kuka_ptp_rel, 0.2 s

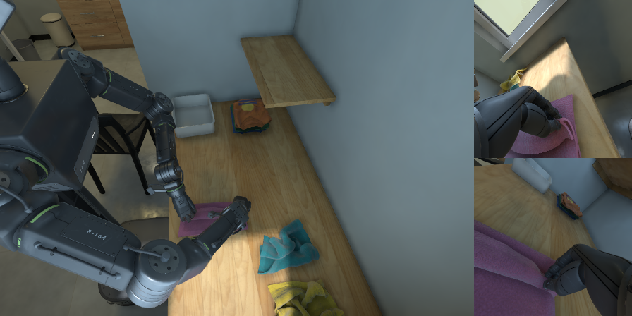R joints 68 29 -109 73 104 -23 -39, 528 -73 35, 0 0 -100, 37 93 0, 1, tips 12 30 105, 17 45 106, 3 44 106, -11 41 103, -24 43 92. L joints 38 23 -89 106 24 -50 25, 327 -72 34, 0 0 -100, -41 91 0, 0, tips 10 -33 104, 18 -43 106, 4 -44 106, -11 -42 103, -25 -43 92. Torso joints 811. Base. Camera 463 -461 864, 9 62 -78, 99 -13 2

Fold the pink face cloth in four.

R: PTP_REL {A1 -0.60, A2 -0.09, A3 0.48, A4 -0.64, A5 0.34, A6 -0.13, A7 -0.91}
R: GRIP(35.8)
R: SET_thumb({thumb_x -2.2, thumb_y -31.9, thumb_z 6.8})
R: SET_index({index_x 0.5, index_y 25.6, index_z 2.0})
R: SET_middle({middle_x 0.6, middle_y 22.1, middle_z 2.8})
R: SET_ring({ring_x -0.8, ring_y 17.8, ring_z -0.8})
R: SET_little({little_x 1.3, little_y 12.6, little_z -1.4})
L: PTP_REL {A1 -0.22, A2 -0.28, A3 -0.08, A4 -0.72, A5 -0.17, A6 0.44, A7 -0.11}
L: GRIP(34.4)
L: SET_thumb({thumb_x -1.6, thumb_y 31.6, thumb_z 6.7})
L: SET_index({index_x 0.8, index_y -22.9, index_z 1.2})
L: SET_middle({middle_x 0.1, middle_y -19.4, middle_z 1.4})
L: SET_ring({ring_x 0.1, ring_y -14.6, ring_z -1.5})
L: SET_little({little_x 1.9, little_y -16.2, little_z -1.4})
